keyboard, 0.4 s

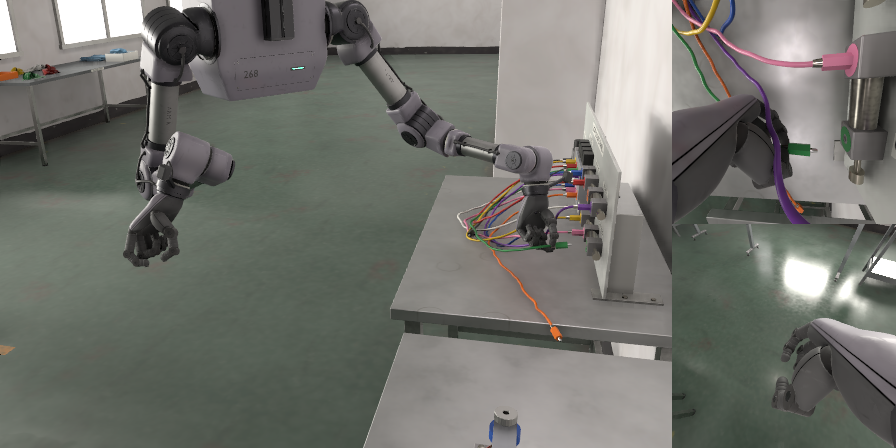R -360 493 1118, 23 84 -49, -94 33 13, 12, tips 15 28 108, 23 65 109, 5 43 74, -11 40 66, -27 38 60. L 503 626 1438, 20 55 -81, 23 -83 -51, 0, tips 14 -36 108, 21 -52 110, 5 -44 66, -12 -41 59, -27 -39 54. Base. Camera 710, -1 35 94, 100 4 0

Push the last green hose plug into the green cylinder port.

L> d2 f7 thumb -1 4 2 index 0 -4 3 middle 0 0 -1 ring 0 0 -1 little 0 0 -1
